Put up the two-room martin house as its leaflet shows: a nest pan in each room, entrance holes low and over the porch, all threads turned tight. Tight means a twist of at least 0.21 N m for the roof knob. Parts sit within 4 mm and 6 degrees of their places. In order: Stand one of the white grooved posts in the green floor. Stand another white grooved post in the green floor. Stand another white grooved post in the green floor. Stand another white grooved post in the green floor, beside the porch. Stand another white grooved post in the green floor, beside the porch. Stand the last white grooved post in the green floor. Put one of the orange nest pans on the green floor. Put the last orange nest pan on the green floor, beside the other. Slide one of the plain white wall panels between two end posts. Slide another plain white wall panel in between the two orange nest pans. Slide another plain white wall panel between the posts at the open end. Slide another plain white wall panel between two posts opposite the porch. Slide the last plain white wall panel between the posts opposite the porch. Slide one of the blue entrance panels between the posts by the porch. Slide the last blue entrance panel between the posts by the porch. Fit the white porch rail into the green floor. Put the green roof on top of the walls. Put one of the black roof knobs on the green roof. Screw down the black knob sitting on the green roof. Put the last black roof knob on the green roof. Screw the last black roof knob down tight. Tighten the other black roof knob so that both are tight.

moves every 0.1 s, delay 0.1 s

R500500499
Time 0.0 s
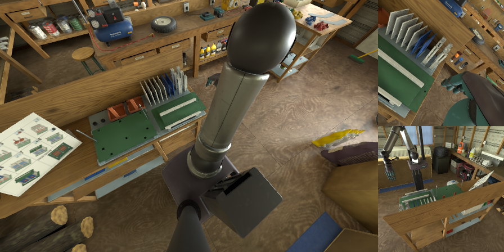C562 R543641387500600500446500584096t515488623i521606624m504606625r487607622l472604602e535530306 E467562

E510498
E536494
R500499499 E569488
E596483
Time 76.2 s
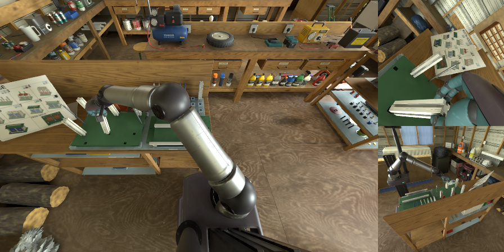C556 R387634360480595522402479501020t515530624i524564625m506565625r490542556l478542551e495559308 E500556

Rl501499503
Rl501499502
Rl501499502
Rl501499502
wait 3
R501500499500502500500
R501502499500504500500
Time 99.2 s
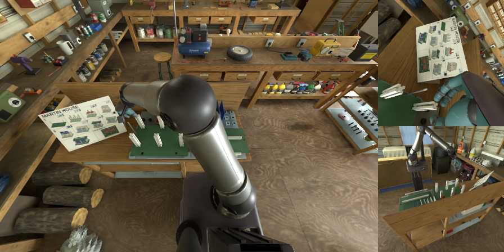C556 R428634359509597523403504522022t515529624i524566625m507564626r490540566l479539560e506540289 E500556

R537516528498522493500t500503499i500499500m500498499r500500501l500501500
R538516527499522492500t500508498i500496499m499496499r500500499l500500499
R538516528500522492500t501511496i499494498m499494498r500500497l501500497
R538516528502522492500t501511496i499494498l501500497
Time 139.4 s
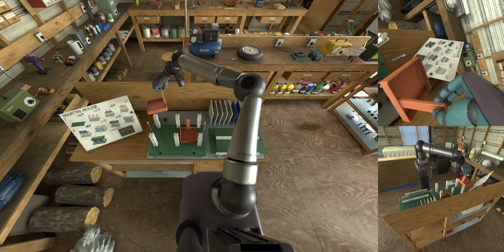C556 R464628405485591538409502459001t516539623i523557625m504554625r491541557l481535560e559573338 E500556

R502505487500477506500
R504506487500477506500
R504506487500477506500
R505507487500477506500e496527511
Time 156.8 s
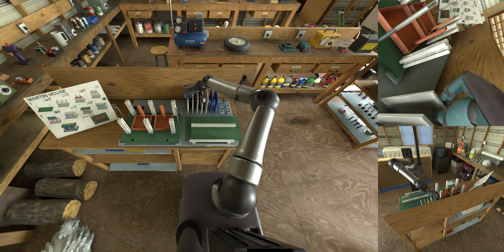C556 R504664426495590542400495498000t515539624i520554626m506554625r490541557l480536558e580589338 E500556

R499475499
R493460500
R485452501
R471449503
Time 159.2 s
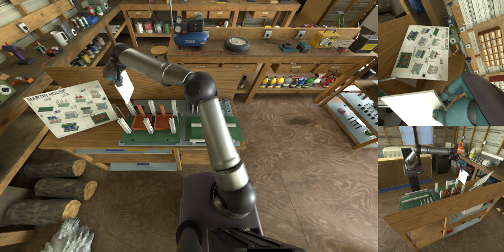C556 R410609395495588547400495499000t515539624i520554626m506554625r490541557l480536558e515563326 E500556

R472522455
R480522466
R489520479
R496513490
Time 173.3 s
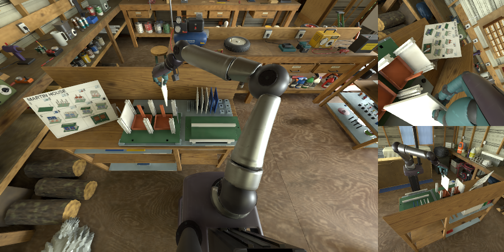C556 R469613399495595530400495499000t515538625i525552626m509554625r491541558l481535559e562556326 E500556

R447505465
R450505467e468492497
R456506470501500501500e471495498
R469509478e478498499
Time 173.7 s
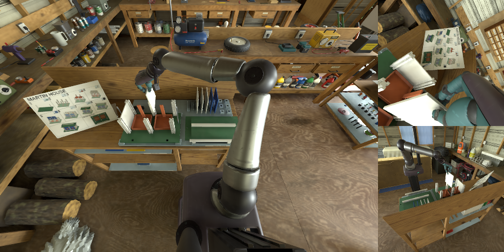C556 R448615386495595532400495499000t515538625i525552626m509554625r491541558l481535559e550552324 E500556

R481511486e485500500
R492509493501500500500e492502502
hold
R501501498
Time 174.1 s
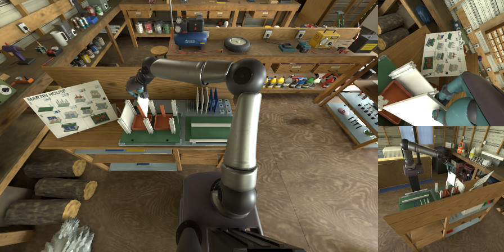C556 R439619380495594532400495499000t515538625i525552626m509554625r491541558l481535559e544552324 E500556

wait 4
R502498499
hold
hold
R501500500500502500500
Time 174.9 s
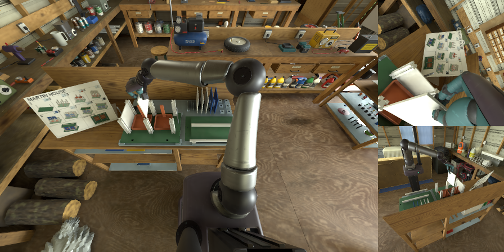C556 R439619380495594533400495499000t515538625i525552626m509554625r491541558l481535559e544552324 E500556

R500501500500504500500
R499502501501505500500
R499502500501505501500
R499503500501505501500
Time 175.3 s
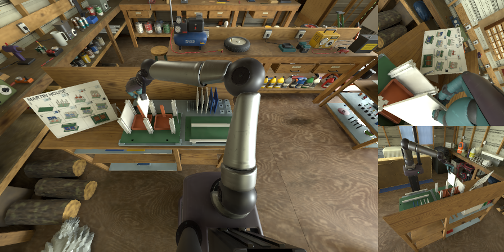C556 R438620381496594533400495503000t515538625i525552626m509554625r491541558l481535559e543551323 E500556

R500503500500504501500
R500504500500503500500
R500504499
R501504497
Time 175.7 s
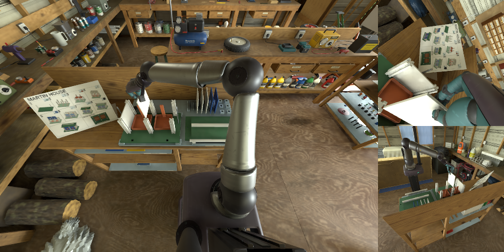C556 R438622381497594533400494508000t515538625i525552626m509554625r491541558l481535559e541550322 E500556

R501503495
R502504497499500500500
R501505501498500500500
R502507504496500501500
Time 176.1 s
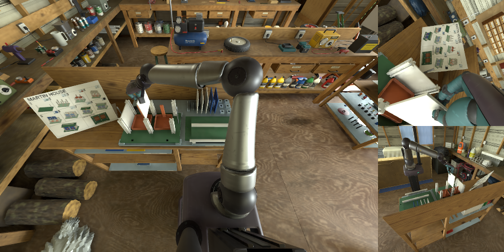C556 R438623380497594533400494508000t515538625i525552626m509554625r491541558l481535559e541550322 E500556

R503507506496500501500
R503505504497500501500
hold
hold
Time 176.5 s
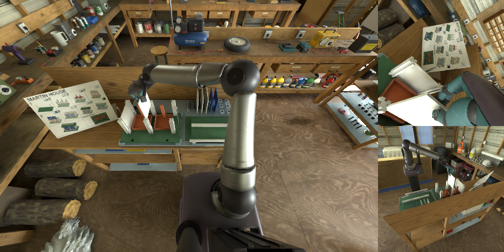C556 R438626382497596529401494508000t515538625i525552626m509554625r491541558l481535559e541553325 E500556

hold
hold
R503511499500500501500
R504525499500500503500
R504541499
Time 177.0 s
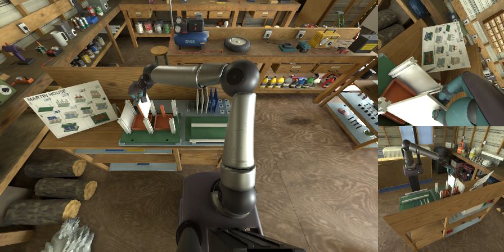C556 R438628382496596529401493508000t515538625i525552626m509554625r491541558l481535559e541553325 E500556

R503549499
R502554498
R501553498
R501546498
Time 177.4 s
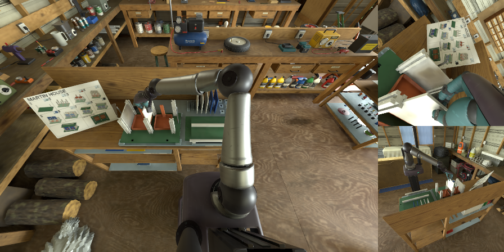C556 R439645382494596528401491509000t515538625i525552626m509554625r491541558l481535559e541559330 E500556

R502536499
R502526498
R501518498
R501511499
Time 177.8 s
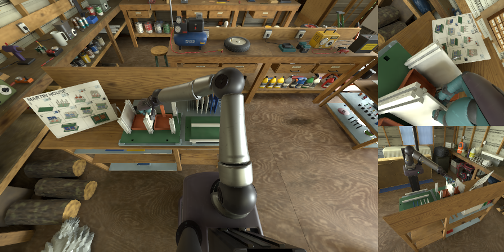C556 R439658382494596528401491508000t515538625i525552626m509554625r491541558l481535559e538564333 E500556

R501504499
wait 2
Rt502515495i497492497m498493497l500499501
Rt501500500i500499500m500499500l500501500
Rt500498500i500502500m500502500l500501500
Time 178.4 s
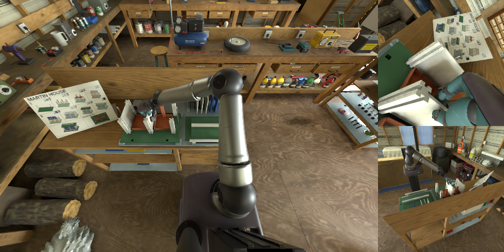C556 R439660382494596529401491509000t515538625i525552626m509554625r491541558l481535560e537565334 E500556

Rt500497499i500505500m501504499l501500500
Rt500494499i500509499m501508499r500500502l500501500
Ri499509499m499507500r500498503
Rt500498500i499505500m498504501r500499505
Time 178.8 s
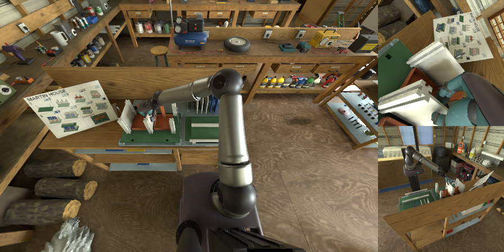C556 R439660382494596529401491508009t515534624i525557626m510559624r491541558l481535560e537565334 E500556

Rm497500500l500501500
R501493499m498499500r499501503
R501483499i500499500r499501503l500501500
R506472502r500500502l500501500
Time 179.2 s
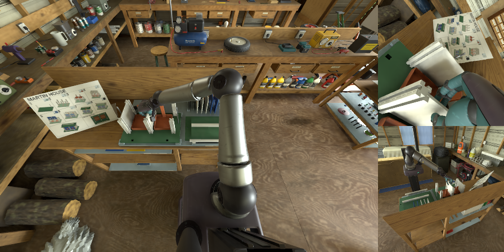C556 R439660382494596529401491508016t515531624i524563626m507562625r490540563l480537560e537565334 E500556

R515464506r500500502l500501500
R529466514500499500500l500501500
R544473522l500501500
R555484528499498499500
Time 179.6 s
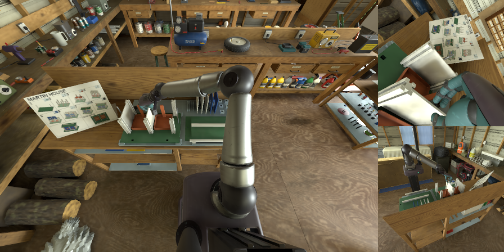C556 R445648385494596529401491508015t515532624i524562625m507562625r490540566l479538560e543561332 E500556

R560492531
R561498531499498499500
R562502532
R562503532500498500500
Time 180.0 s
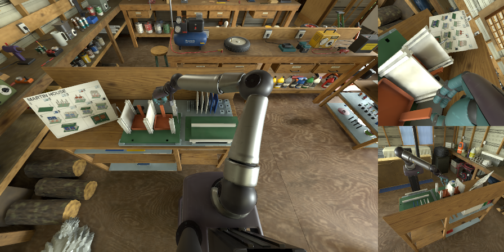C556 R462645395494596528400492506015t515532624i524562625m507562625r490540566l479539560e560566333 E500556

R562504532500498500500e542529503
R562504531499498499500
R562505531499498499500
R562504531499498499500
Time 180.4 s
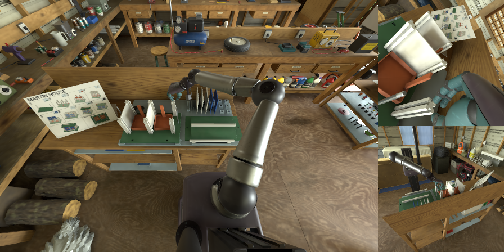C556 R486647407494596527400493504015t515532624i524562625m507562625r490540566l479539560e575575334 E500556

R562505532500498499500
R562504532500498499500
R561505531499498499500
R555509528499498499500
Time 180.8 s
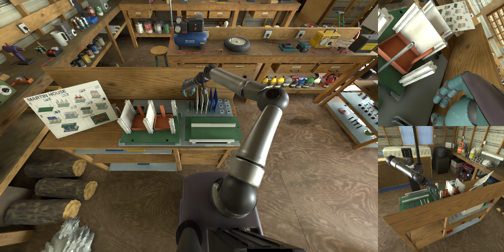C556 R507649419494596527400494501015t515532624i524562625m507562625r490540566l479539560e583583334 E500556

R544517522
R529524514500499499500
R515528507
R505527502
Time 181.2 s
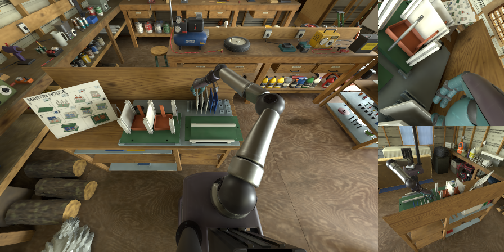C556 R521654426494596526400494500015t515532624i524562625m507562625r490540566l479539560e586591336 E500556

R501525499e501517504
R500519499
hold
R500503499
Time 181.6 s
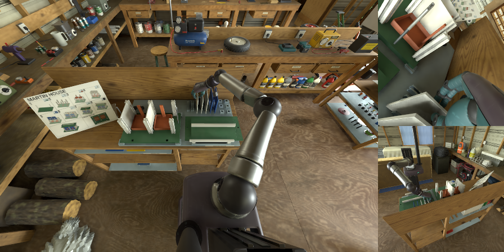C556 R523663426495597526400495499015t515532624i524562625m507562625r490540566l479539560e586597337 E500556

hold
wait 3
R499499498
hold
hold
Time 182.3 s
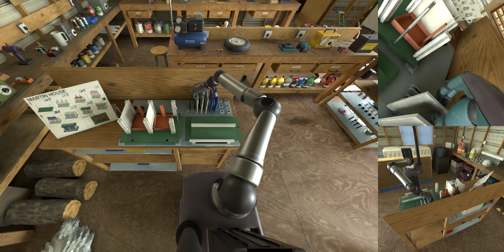C556 R522664426495596526400495499015t515532624i524562625m507562625r490540566l479539560e586598337 E500556

hold
Rt500505500i500495500m500495500
hold
Rt500505500i500494500m499495500
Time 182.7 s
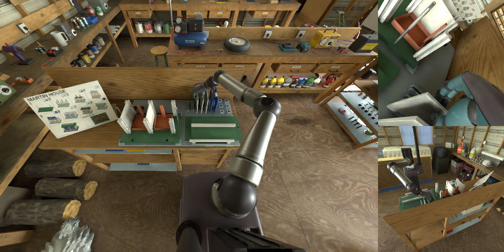C556 R522664426495596526400495499010t515534624i524559626m507559625r490540566l479539560e586597337 E500556

Rt500504500i500494500m499495500
Rt500504500i499494500m500495500
Rt500501500i499498500m500499500
Rt501512496i498495498m500497498r500500499l500501499
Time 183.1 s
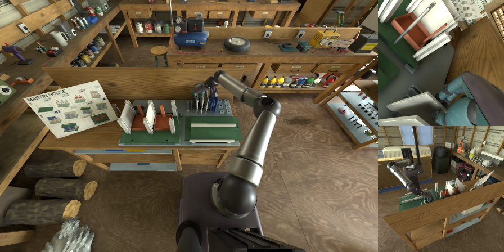C556 R522664426495596526400495499003t515536625i524554626m506554626r490540566l479539560e586597337 E500556

Rt503522491i497490495m499492495r500500497l500500497
Rt504529487i497486493m499488493l501500497
Rt503527487r500500497l501500497
R500499499i497485493m499487493r500500497l501501497
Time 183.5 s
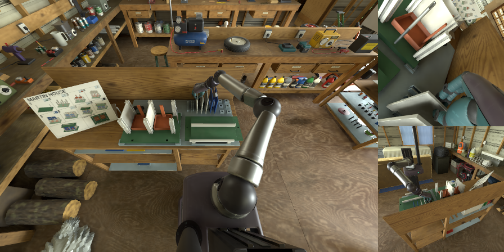C556 R522664426495596526400495499000t515539624i523554626m506554625r490540564l479539557e586597337 E500556

Ri496485494r500500497
Rr500500497l500500498
Rr500501497l500500498
Rl501499503
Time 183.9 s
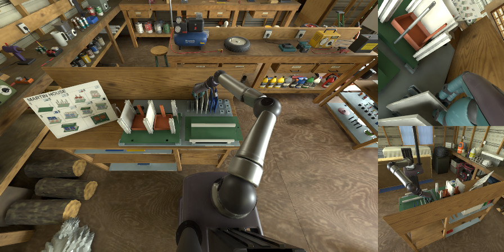C556 R522664426495596526400495499000t515539624i524554626m506554625r490540560l479540554e586597337 E500556

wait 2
Rl502498502
hold
Rl502498502
Rl501499502
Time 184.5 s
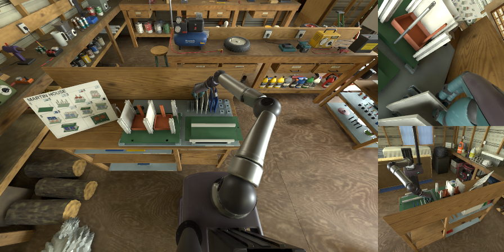C556 R522664426495596526400495499000t515539624i524554626m506554625r490541558l480537558e586598337 E500556

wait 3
R500488499
R500475498
R497459496
R494449492
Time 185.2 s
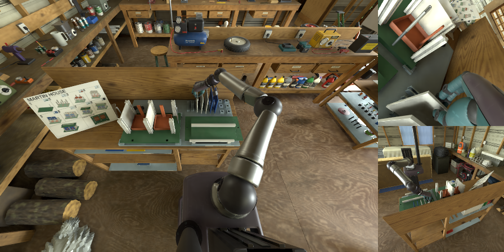C556 R522659426495596526400495499000t515539624i524554626m506554625r490541558l481536559e586596336 E500556

R488441486501500500500
R483438481
R479439475502500500500e500462483
R475441472e499464482
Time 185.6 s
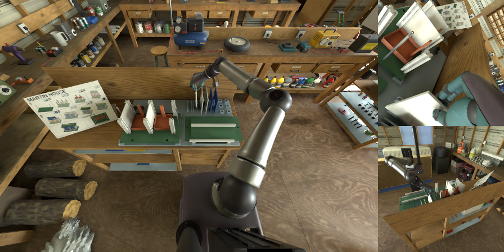C556 R518640422495596527400495499000t515539624i524554626m506554625r490541558l481536559e586584333 E500556

R471446467502500500500
R467451463
R463457459501500500500
R461461456502500500500
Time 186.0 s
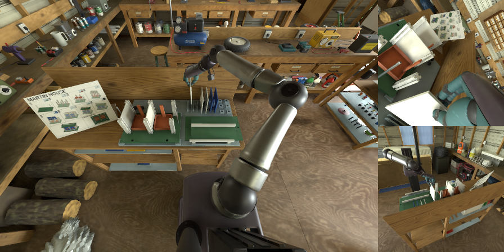C556 R509623412495596529400495499000t515539624i524554626m506554625r490541558l481536559e585571326 E500556

R459464454
R459467454
R458478453501501501500
R458493453502501501500
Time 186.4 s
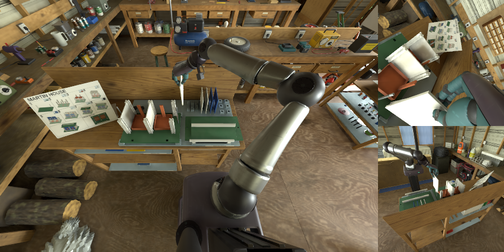C556 R493609396496595531400496499000t515539624i524554626m506554625r490541558l481536559e582558318 E500556

R462512457
R469526465
R480530476
R489526486
